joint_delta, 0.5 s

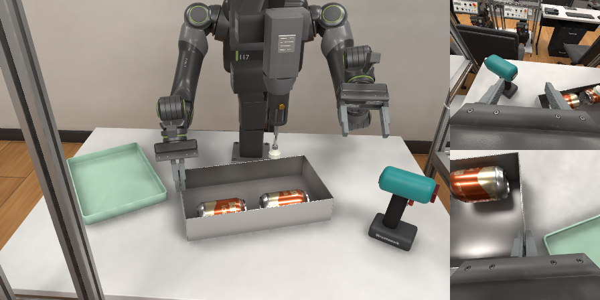R joints 39 11 86 18 -91 -5, 687 -212 42, 51 15 -85, 27 -96 0, 3. L joints 44 15 107 8 -92 13, 689 235 226, 85 0 -53, 0 -100 1, 80. Torso joints 629. Camera 1482 -17 657, -85 -8 -53, -8 100 -1

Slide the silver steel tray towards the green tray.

R503503496505497497527 L500500498500501500500
